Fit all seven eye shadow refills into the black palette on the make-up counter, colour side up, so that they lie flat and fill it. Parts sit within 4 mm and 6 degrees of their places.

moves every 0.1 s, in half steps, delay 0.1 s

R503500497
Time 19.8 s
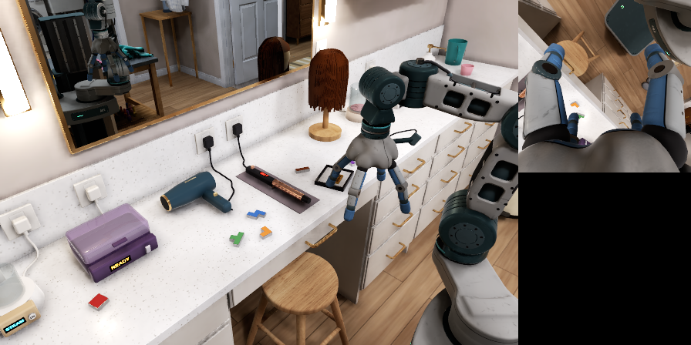C534 R560639433500600500442500419160t500407658i593500658m500593658r407500658e628583409

Ri503500499r497500499
Ri511500495r489500495
Ri518500490r482500490
Ri521500487r479500487
hold
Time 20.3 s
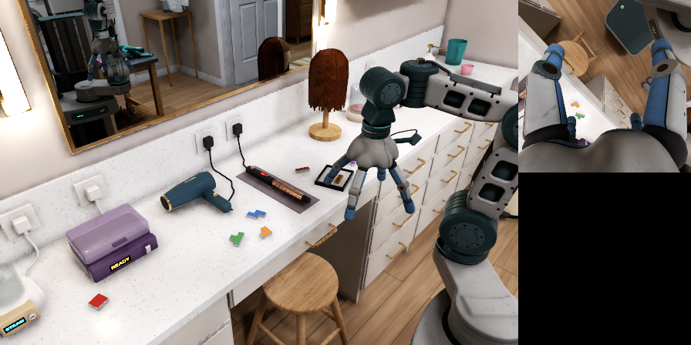C534 R560639433500600500442500419160t500407658i605500652m500593658r395500652e628583409

Ri513500491r487500491
Ri508500494r492500494
Ri507500494r493500494
Rt500501500i504500496m500499500r496500496
R502500496500490500500t500512500i503500497m500488500
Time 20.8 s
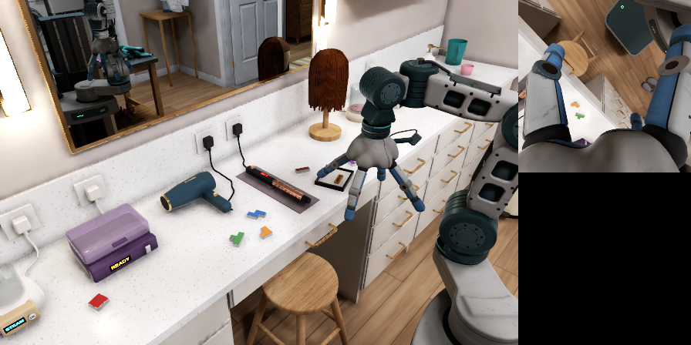C534 R560639433500600500442500419160t500407658i622500640m500593658r378500640e628583409

R502502496500474500500e469500495
R502502495502462501500t500511500m500489500
R502500495502460501500t500510499m500490499
R501498494502470501500t500511500m500489500
R502498495501486498500t500511500m500489500
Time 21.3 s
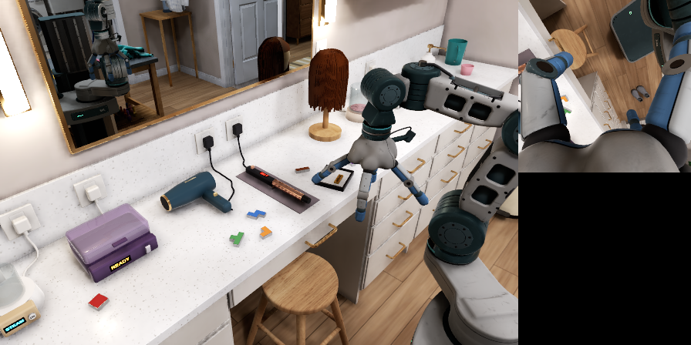C534 R560640433500600500465500406135t500423658i624500638m500578658r376500638e627584405

Rt500512500m500489500
R505496498500500500500t500511500m500489500
R502496496t500511500m500489500
Rt500512500m500489500
Rt500512500m500489500
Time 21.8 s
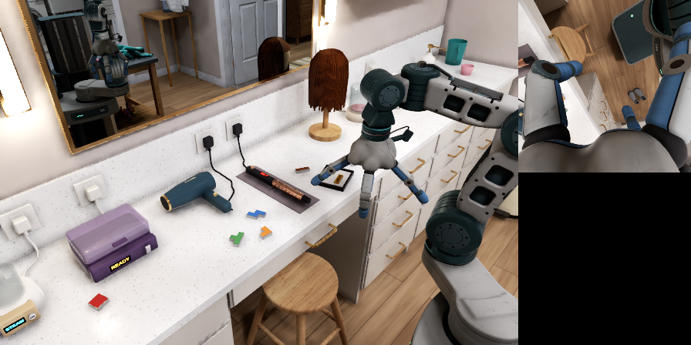C534 R560640433500600500468500405102t500441658i624500638m500562658r376500638e626584404

Rt500512500m500489500
Rt500512500m500488500 B506500503
Rt500512500m500488500 B520500508
R496496498t500513500m500487500 B535500515
Rt500513500m500487500 B545501521
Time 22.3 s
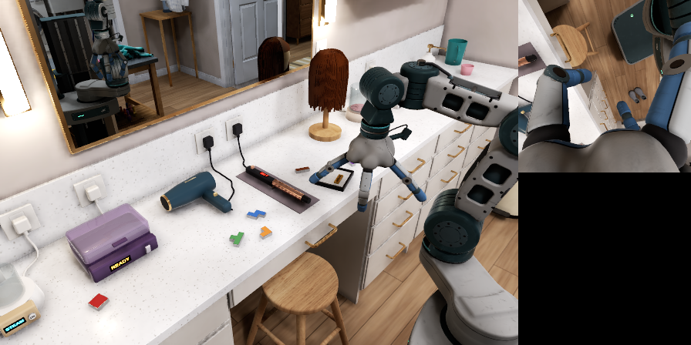C534 R558639434499600501469500405067t500459658i624500638m500545658r376500638e622584407

R481508513t500506500m500487500 B552501523
R500504509t500505500m500494500 B554501521
Rm500494500 B549501518
Rt500505499i499500501m500495498r501500501 B539501516
Rt500501500i501500500m500497500r499500500 B525500509
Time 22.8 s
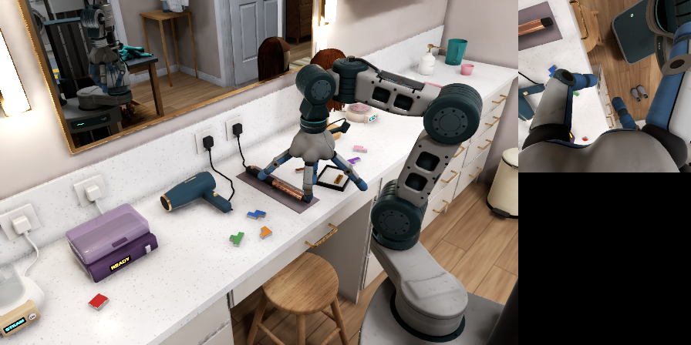C534 R526640444500600500478500403043t500470658i624500638m500532658r376500638e593583422

B511500501
Rt500498500 B506500488
Rt500499500 B512500471
R499502502 B521499454
B527499442
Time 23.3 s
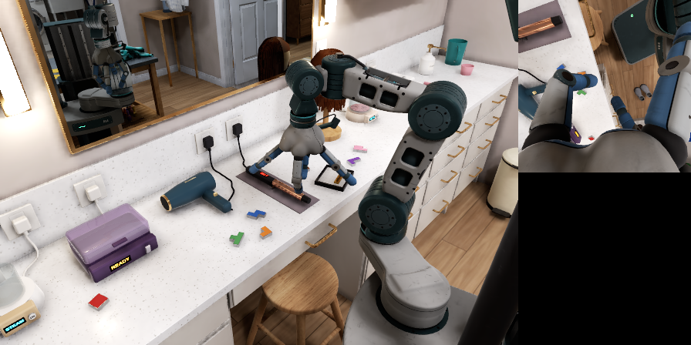C534 R523639451500600500473500404041t500470658i625500638m500530658r375500638e586583426

R501500503 B529498437
B529498437
B527498444
B521499457
R499500497 B514499472
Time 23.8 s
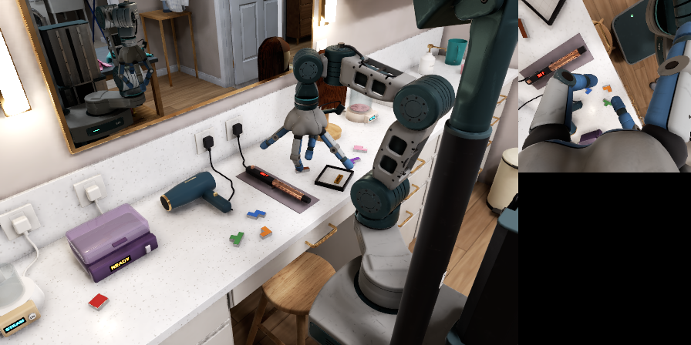C534 R527640476500600500452500412041t500470658i625500638m500530658r375500638e584584437

B506500489
hold
hold
hold
hold
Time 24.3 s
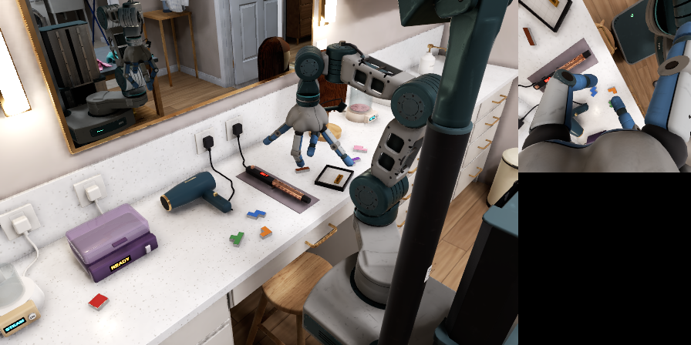C534 R528640479500600500449500414041t500470658i625500638m500530658r376500638e583584439

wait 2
R500492500e500492500
R500476500e500476500
R500458500e504460506
R500446500e511450518
R500444500e514448522
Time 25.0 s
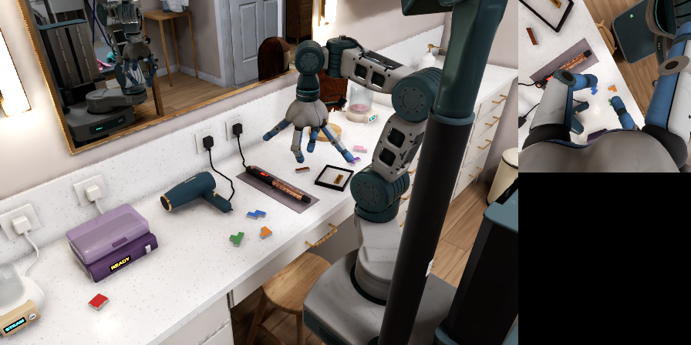C534 R528635479500600500449500414041t500470658i625500638m500530658r376500638e584579440

R500446500e509450513
R500452500e503454503
R500454500e499456497
R500458500e493458490
R500470500e482466472
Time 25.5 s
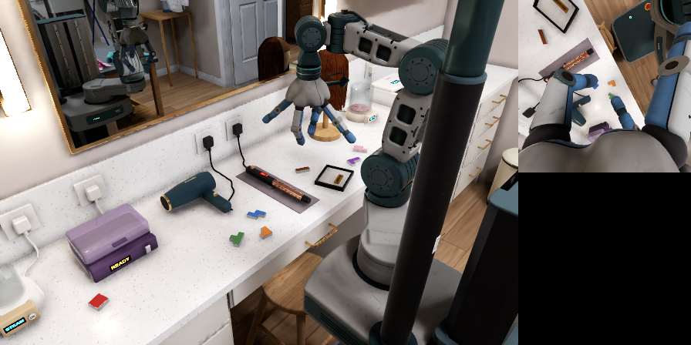C534 R528621479500600501449501414041t500470658i625500638m500530658r376500638e585566442

R500486500e487482476
hold
hold
R500498500
hold
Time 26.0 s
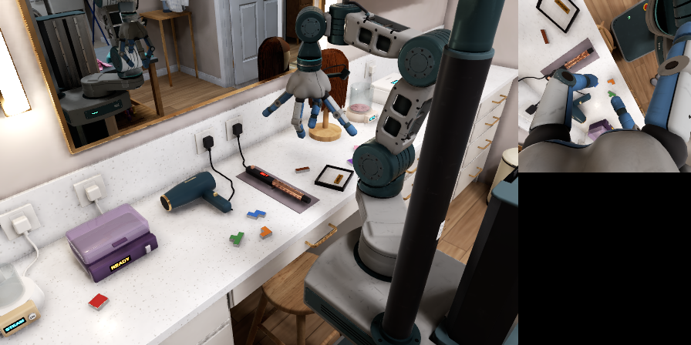C534 R528617479500600500449500414041t500470658i625500638m500530658r376500638e583561439

hold
hold
Re510500502
hold
Re518500504
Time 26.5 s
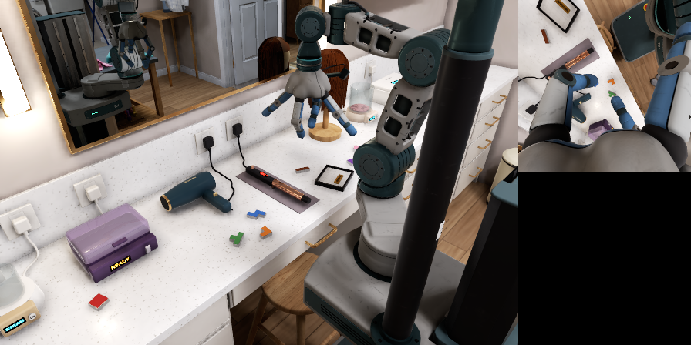C534 R528617479500600500449500414041t500470658i625500638m500530658r376500638e584561439

hold
Re515502505
hold
hold
R500498500
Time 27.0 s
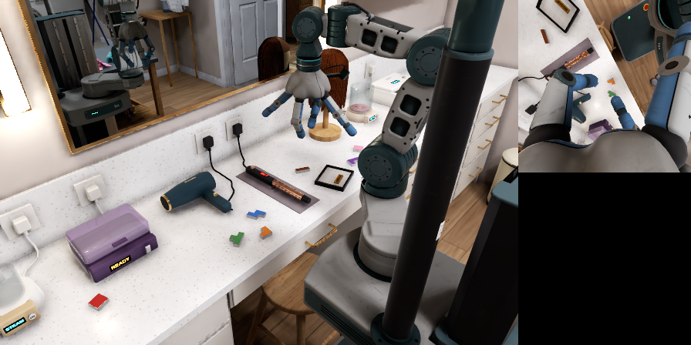C534 R528617479500600500449500414041t500470658i625500638m500530658r376500638e588561440

Re496510485
Re487514475
Re478514470
R497498497e476510471
R493502490
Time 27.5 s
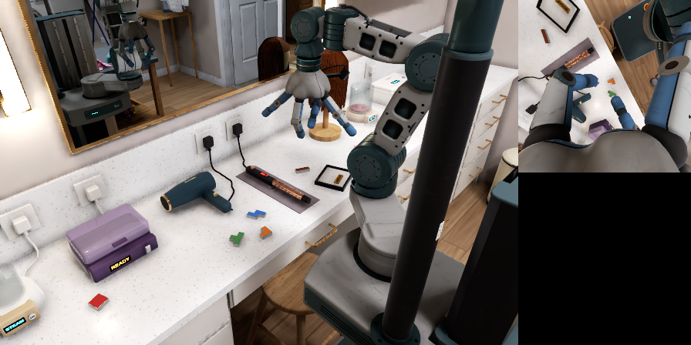C534 R528617479500600500449500414041t500470658i625500638m500530658r376500638e586563437

R481506478
R464514464e501500513
R447520447e502496534
R436526434e493496541
R430528427e475498530
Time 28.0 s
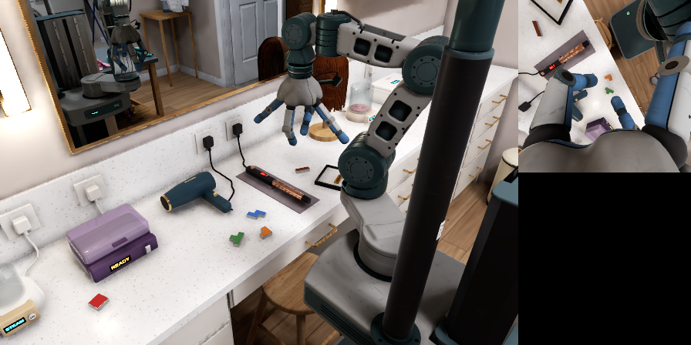C534 R521620471500600500449500414041t500470658i625500638m500530658r376500638e584564438

R425528424500498500500
R425528424
R427528423
R427528423
R426530425499498502500
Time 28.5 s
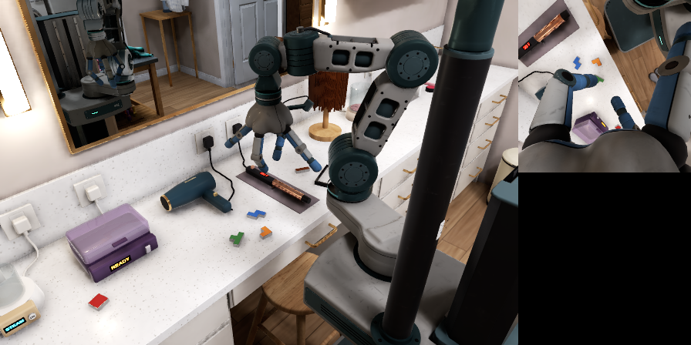C534 R502628452501600501450501414041t500470658i625500638m500530658r376500638e573563444

R426530425
R426528425
R424528426
R424530426
R423532428499498502500
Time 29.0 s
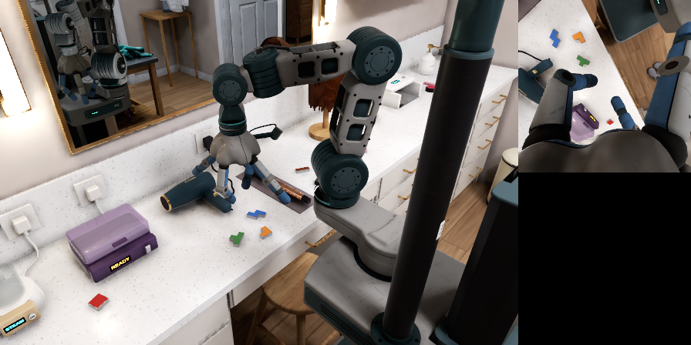C534 R482636432501600501450501413041t500470658i625500638m500530658r376500638e552560441

R421532431
R420532435
R415534440
R413536445499498502500
R410540452
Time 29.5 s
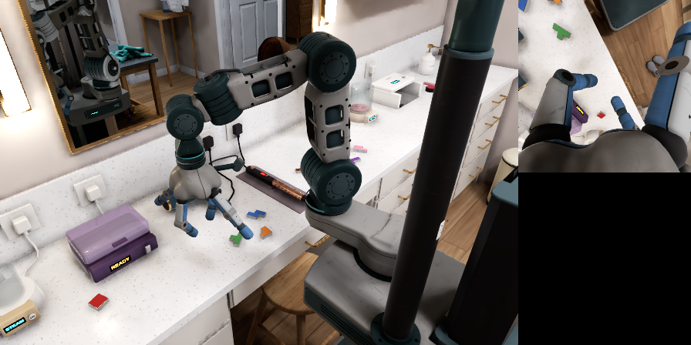C534 R462644413501600501451501413041t500470658i625500638m500530658r376500638e528560431

R407540458
R404542465
R401542471498498504500
R400544479
R401546486
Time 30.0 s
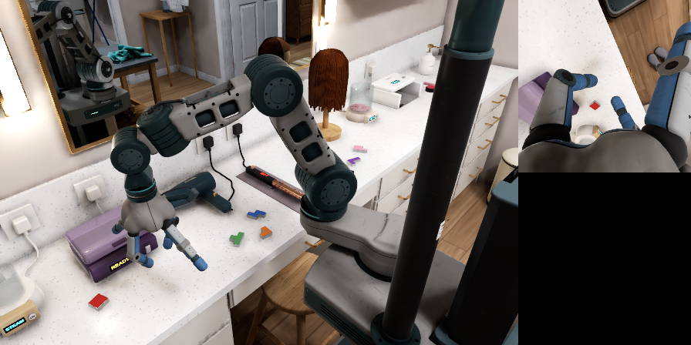C534 R437655402501600501452501412041t500470658i625500638m500530658r376500638e503567420

R400546494499500502500
R399546500
R401546506
R407544511
R420538512
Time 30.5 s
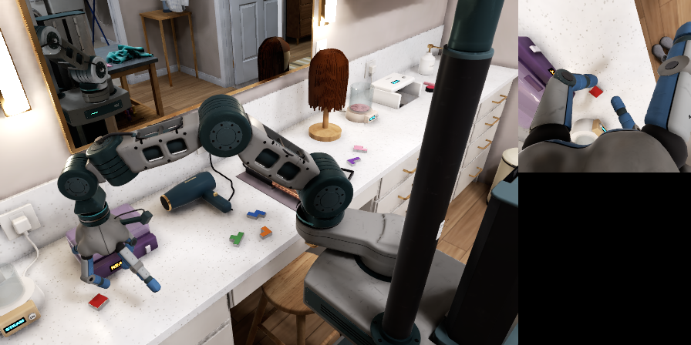C534 R412667399501600500453501412041t500470658i625500638m500530658r376500638e480585413

R437528513
R457518511501498503500
R474510510
R489504506
hold
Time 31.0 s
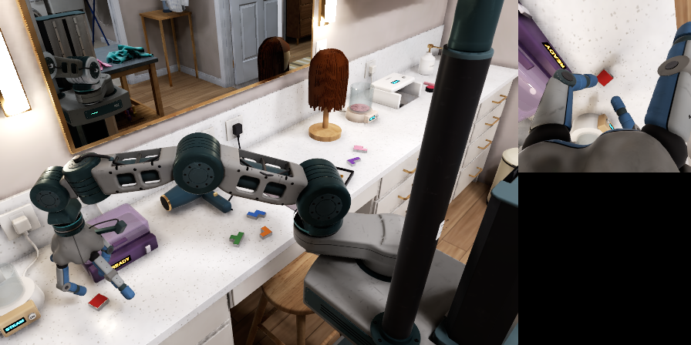C534 R397674401501600500454501411041t500470658i625500638m500530658r376500638e468602409

hold
hold
hold
R500510500
R500522500500502500500
R498540499
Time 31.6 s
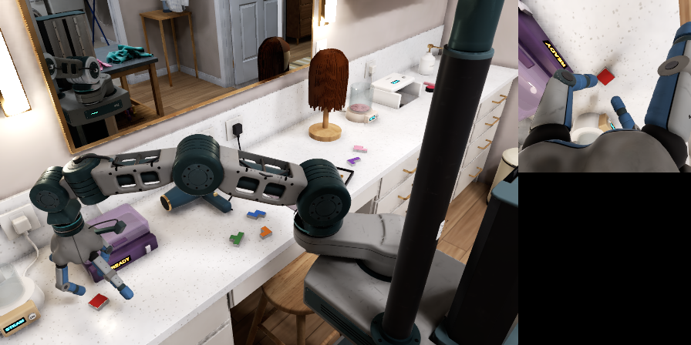C534 R397675402500600500453500412041t500470658i625500638m500530658r376500638e468602409

R497550501
R497552501
R499548502
R500538500
R500526500
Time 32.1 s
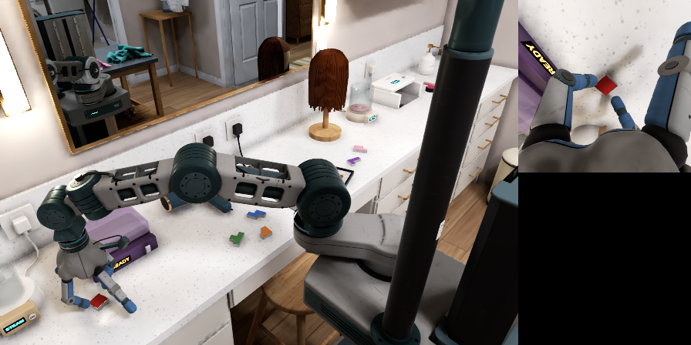C534 R396687402500600500453501412041t500470658i625500638m500530658r376500638e466607409

R500516500
R500512500
R500508500
hold
hold
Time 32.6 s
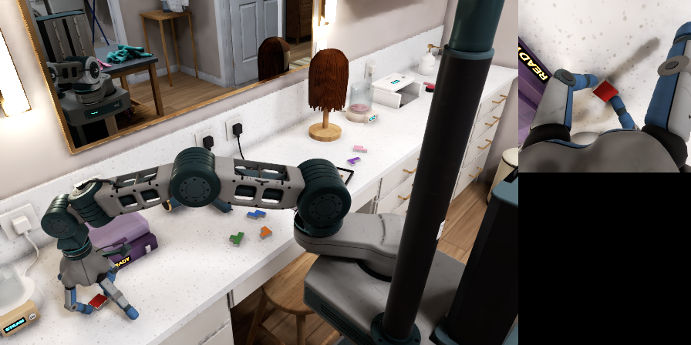C534 R396691401500600500453500412040t500470658i625500638m500529658r376500638e466609409

R500494500t500512500m500488500
R500484500
Rt500509500m500491500
R502492501t500501497i499500501m500494496r501500501
Rt500503496i496500504m500488493r504500504
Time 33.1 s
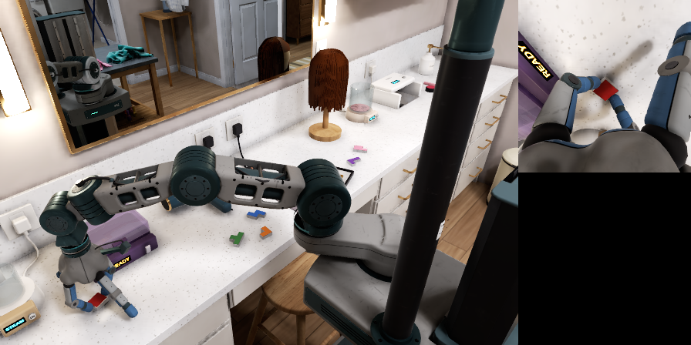C534 R396689401500600500453500412031t500477659i625500638m500527660r376500638e466608409

Rt500506495i493500506m500485491r507500506
Ri493500506m500488493r507500506
R500500500t500510497i493500506m500488495r507500506
Ri493500505r507500505
Rt500509497i493500505r507500505
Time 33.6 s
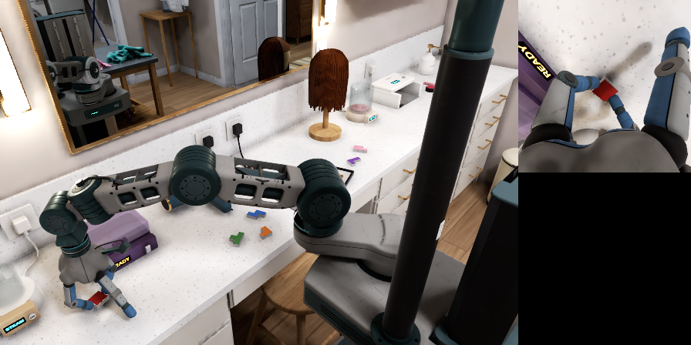C534 R396689401500600500453500412030t500475657i616500645m500524657r384500645e466608409

Ri493500505m500486494r507500505
Ri493500505r507500505
Ri493500505r507500505
Ri496500503r504500502
Ri499500500r500500499
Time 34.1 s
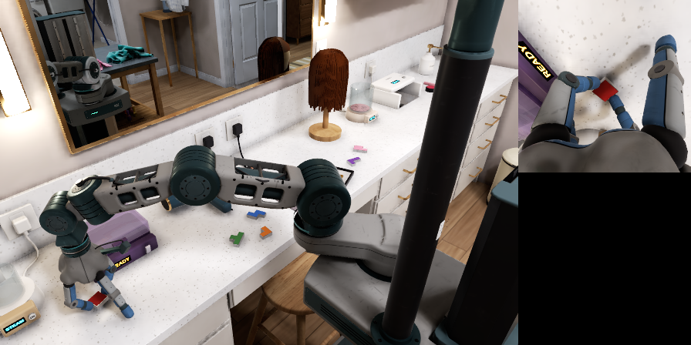C534 R396689401500600500453500412030t500476657i606500652m500525658r394500652e466608409

Ri503500498r497500498
hold
Ri503500498r502500501
hold
Rt500504498i501500500m500493497r501500501
Rt500501500i499500501m500501500r498500499
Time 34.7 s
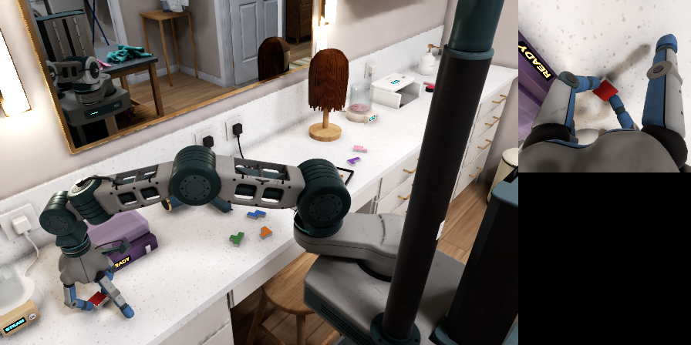C534 R396689401500600500453500412030t500476657i609500650m500525658r395500652e466608409

Rt500498500m500502500
Rt500496500m500504500
Rt500494500i504500497m500505500r495500496
Rt500495500i510500492m500504500r494500496
Rm500502500r488500491
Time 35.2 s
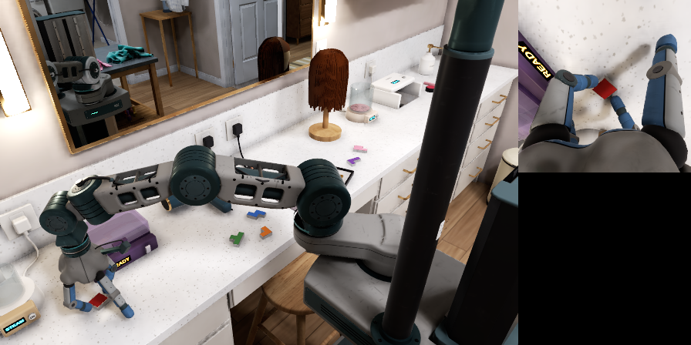C534 R396689401500600500453500412040t500471658i609500650m500530658r390500650e466608409

Ri506500495
Ri506500495r491500493
Ri507500494
Rr496500496
Ri504500496r497500497
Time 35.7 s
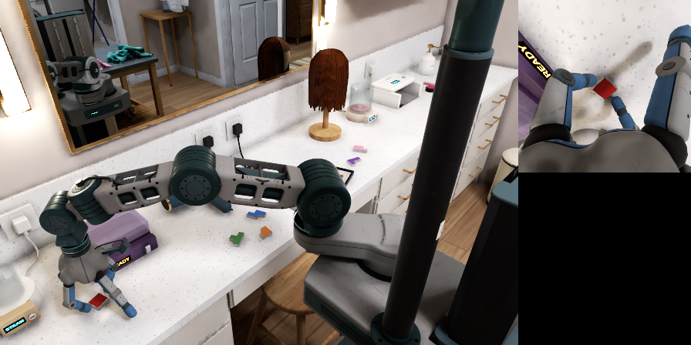C534 R396689401500600500453500412043t500469658i621500641m500531658r379500641e466608409

hold
hold
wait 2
R500488500
R500476500t500505500m500494500
R499468502
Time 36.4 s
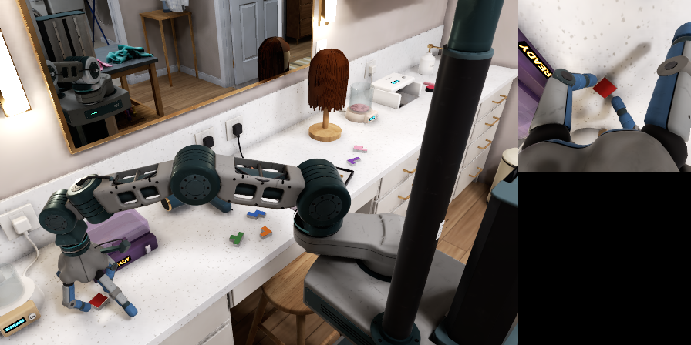C534 R396688401500600500453500412043t500469658i624500638m500531658r376500638e466607409

R497468503t500505500m500494500
R494480504m500497499
R494494504t500505498i499500501m500492497r501500501
Rt500502499i500500499m500496498r500500499
R497500501t500504498i499500501m500493497r501500501
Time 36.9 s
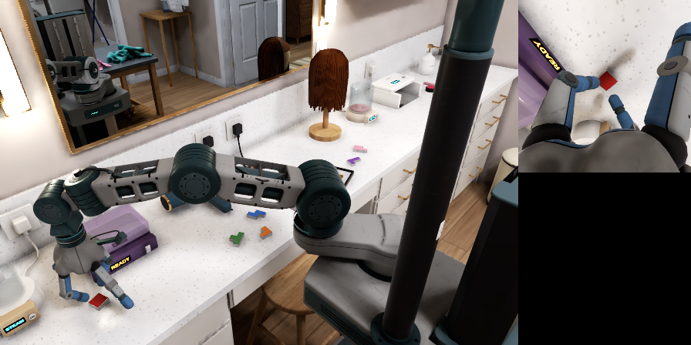C534 R395683402500600500453500412027t500476657i623500639m500522657r377500639e466607409

Rt500506498i494500505m500491496r506500505
Ri493500506m500491496r507500506
hold
Rt500495502i505500496m500509504r495500496
Rt500494503
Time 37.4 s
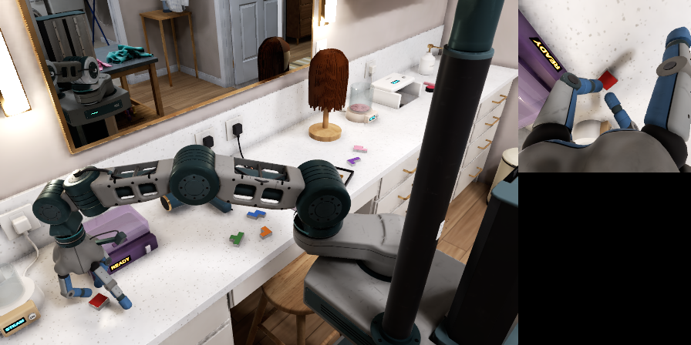C534 R395683402500600500453500412011t500483655i617500644m500513652r383500644e466607409

hold
hold
R502506501
R502514501
R502524501
